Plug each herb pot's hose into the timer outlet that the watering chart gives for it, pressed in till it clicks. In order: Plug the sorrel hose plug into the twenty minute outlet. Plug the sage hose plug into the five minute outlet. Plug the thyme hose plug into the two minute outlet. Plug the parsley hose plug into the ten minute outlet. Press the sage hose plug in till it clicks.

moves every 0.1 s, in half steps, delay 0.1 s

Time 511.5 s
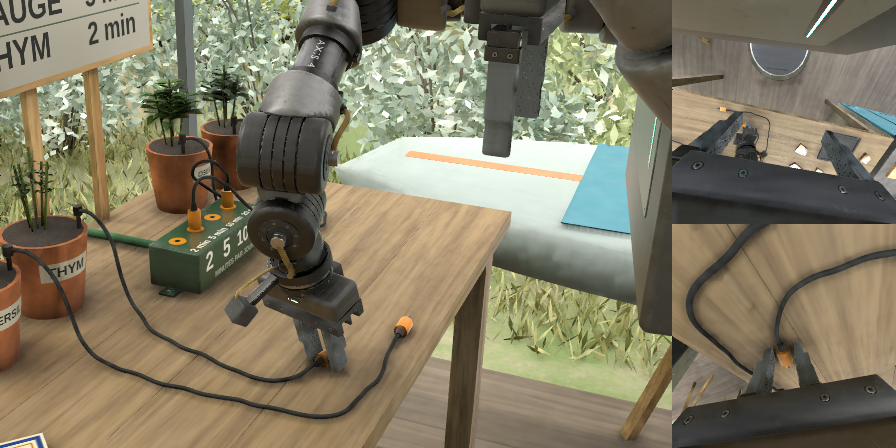C522 R498638478520595525422500563020e504534504 L535552427500600500463500407110e500464376

hold
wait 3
R500482500494502504500
R497466501489508510500
R493456506479516519500
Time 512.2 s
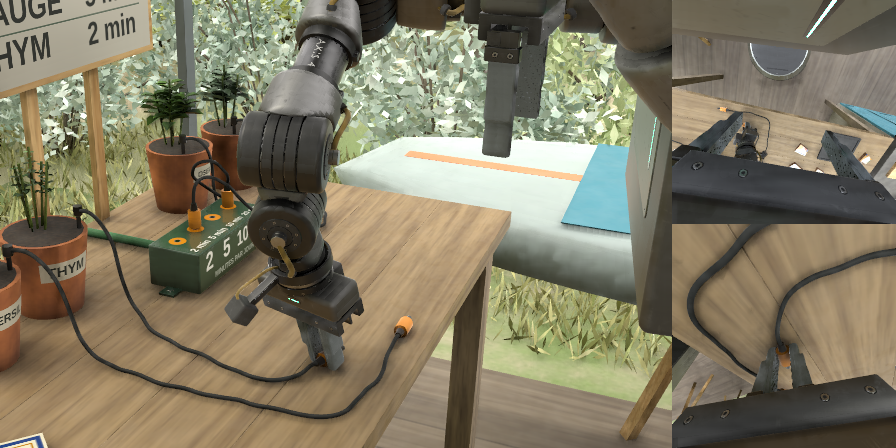C522 R498637478520595524422500563017e504533505 L535552427500600500462500407110e500464376

R491456511470522529500
R484452517465524535500
R480452522464524537500
R472450529466524540500
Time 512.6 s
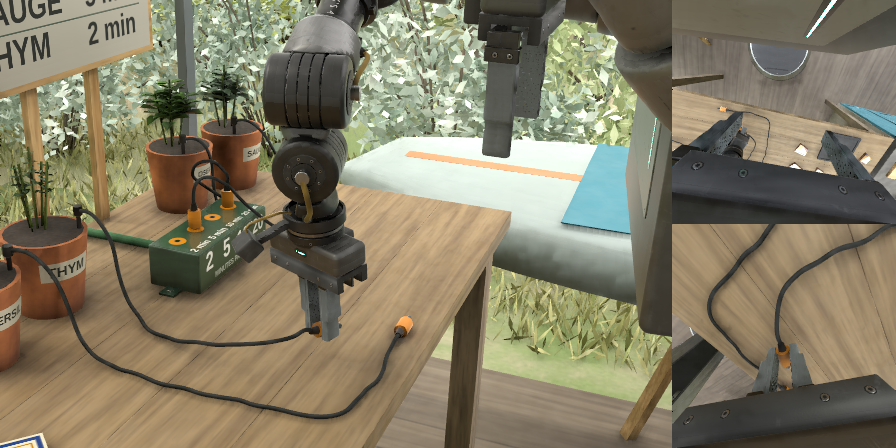C522 R496628480504600505431499573016e509526526 L535552427500600500462500407110e500464376

R464450537467524542500
R456454546470524544500
R450456555472524545500e585514606
R442460564475526544500e594526601
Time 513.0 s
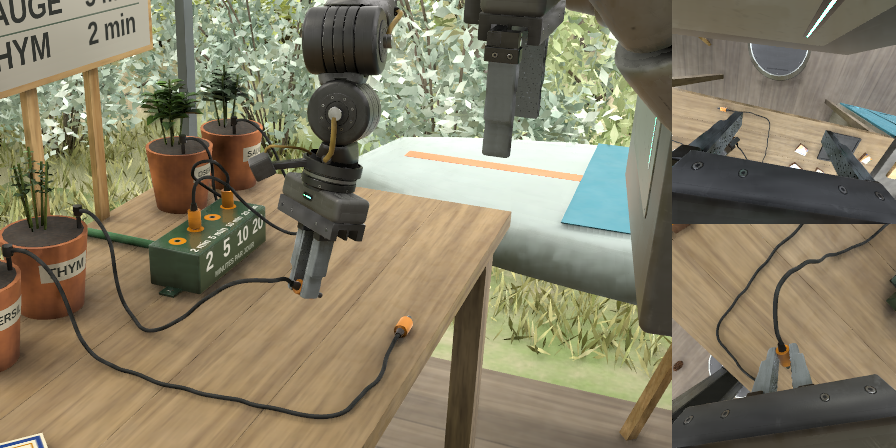C522 R489618487475595484444500583016e523525551 L535552427500600500463500407110e500464376

R434464572477528544500e592536590
R427470579480530546500e591546576
R422474584482532547500
R418482589487534546500
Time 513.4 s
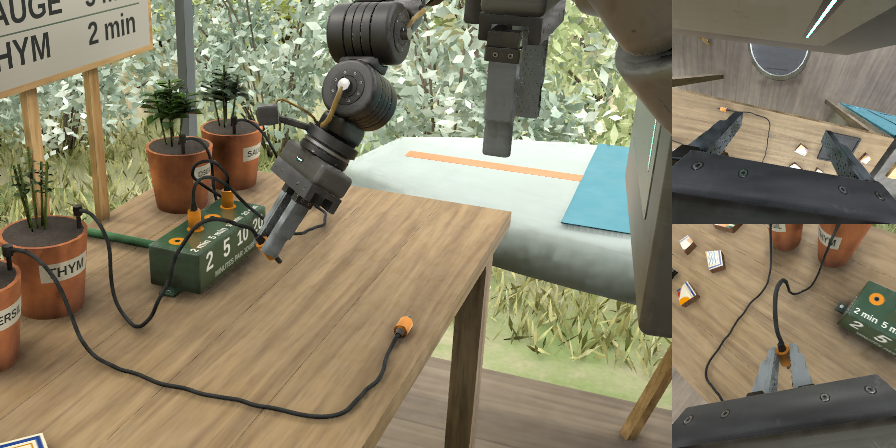C522 R476611501445580477461500592016e540531569 L535552427500600500463500407110e500464375

R418488589489536545500
R421494583493538543500
R426498577495540541500e515566500
R434502567500542539500
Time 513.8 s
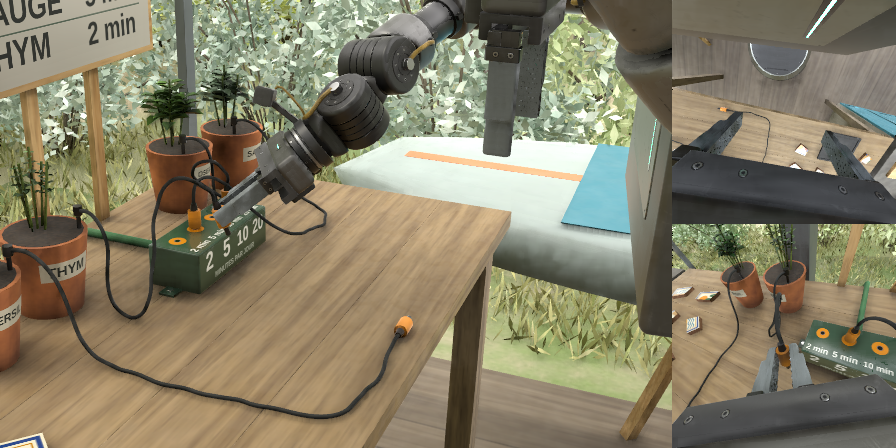C522 R460608518419558487485500599016e552543576 L535552427500600500463500407110e500464375

R443506556502540536500
R453512543503534529500
R462512532502526520500
R476510516502514512500
